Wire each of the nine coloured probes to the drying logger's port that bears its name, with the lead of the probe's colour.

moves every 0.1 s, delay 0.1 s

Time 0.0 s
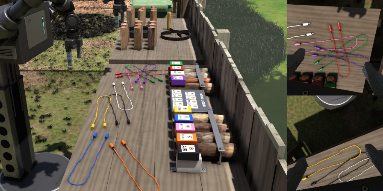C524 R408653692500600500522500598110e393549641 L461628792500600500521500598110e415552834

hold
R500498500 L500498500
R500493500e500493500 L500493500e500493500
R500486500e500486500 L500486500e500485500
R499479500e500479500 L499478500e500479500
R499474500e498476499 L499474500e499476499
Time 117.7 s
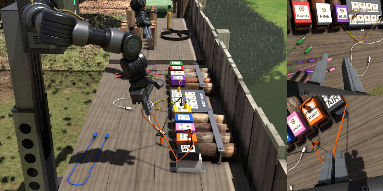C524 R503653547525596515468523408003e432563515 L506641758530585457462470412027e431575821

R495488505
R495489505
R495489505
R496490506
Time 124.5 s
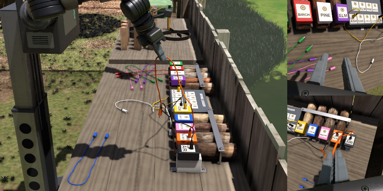C524 R511601548543588522546499411003e422547515 L504640759531585457462470413027e431576821

R463512521501496500500e475512489
R463512521
R464511520500497500500
R466511517500497501500
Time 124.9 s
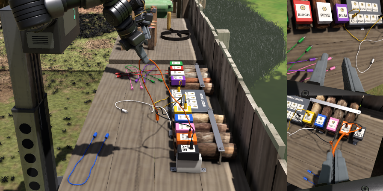C524 R497606556543587524549500413003e412553511 L504640759531585457462470413027e431576821

R473508513
R482506509
R491503506500499500500
hold
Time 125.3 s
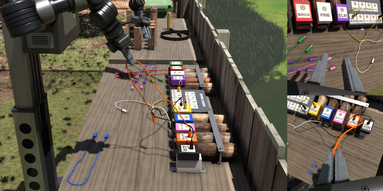C524 R487609561542588525551500414003e409556509 L504640759531585457462470413027e431576821

hold
hold
hold
hold
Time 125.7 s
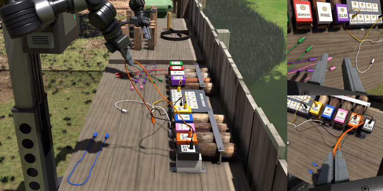C524 R487609561542587525552500415003e409556509 L504640759531585457462470413027e431576821

R497507499
R494516497
R490529495501502501500
R487539493501504503500
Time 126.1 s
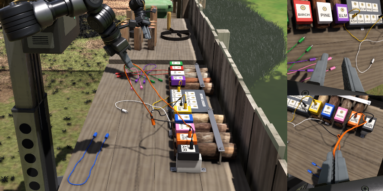C524 R485615560541588525551500414003e406560508 L504640759531585457462470413027e431576821

R485546491501507505500
R484549490502509506500
R483551491502511508500
R483550491502513509500
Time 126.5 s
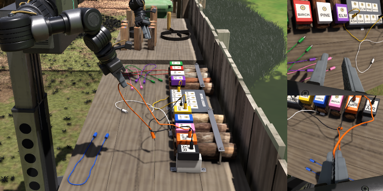C524 R478635557537590522540506409003e403567507 L504640759531585457462470413027e431576821

R485551491501516511500
R486551489501519512500
R489550487500520513500
R491551485500522513500
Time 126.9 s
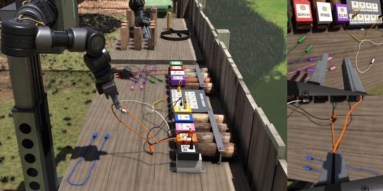C524 R473655552526595516515512402003e408570507 L504640759531585457462470412027e430576821

R492552484499522512500e525512504
R493551484498522511500e524515506 Le500502499
R492550484498522511500e525517507
R492550484498520510500e524520508
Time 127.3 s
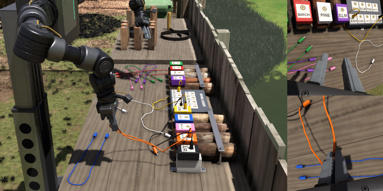C524 R470676546513599508482510402003e418575510 L504640759531585457462470412027e430576821

R492550484497517508500
R493549485497515507500
R494547487497513505500
R496543489498510504500
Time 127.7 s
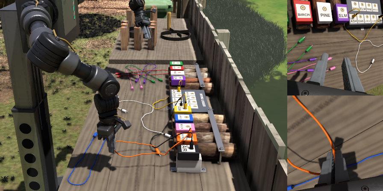C524 R467697540504600503460504408003e427585513 L504640759531585457462470412027e430576821

R499535493498507503500
R503526498499505502500
R504517501499503501500
R504510502499502500524
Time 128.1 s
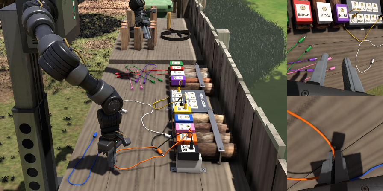C524 R467708538500600501453501412003e433591517 L504640759531585457462470412027e430576821

R502504501500501500500
hold
hold
hold
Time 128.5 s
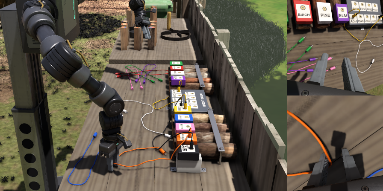C524 R468709539500600501452501412027e434592518 L504640759531585457462470413027e430576821

R502497501
R503494502
R504489503
R505484504
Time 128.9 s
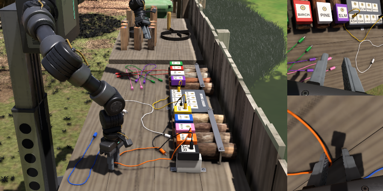C524 R469707539501600501452501412027e434591518 L504640759531585457462470413027e431576821

R506477505
R507470505
R508462506e500479497
R509455507
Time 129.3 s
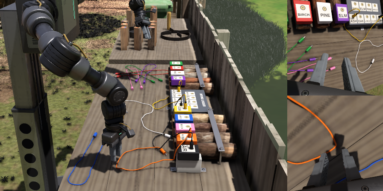C524 R472696541501600501452501412027e433585516 L504640759531585457462470413027e431576821

R510452508
R508454507
R507463506
R505475503
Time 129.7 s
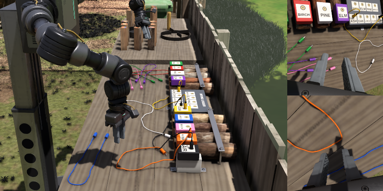C524 R475677544501600501452501412027e431577515 L504640759531585457462470413027e431576821

R502488501
hold
hold
hold
hold
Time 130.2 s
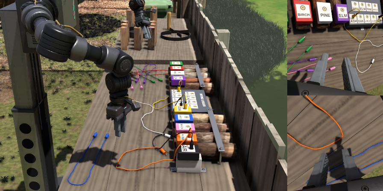C524 R476674544501600501452501412027e431575515 L504640759531585457462470413027e431576821

R505500505499495500500
R510500509498490499500
R515500513497482499500
R518499516497476499500e523495512
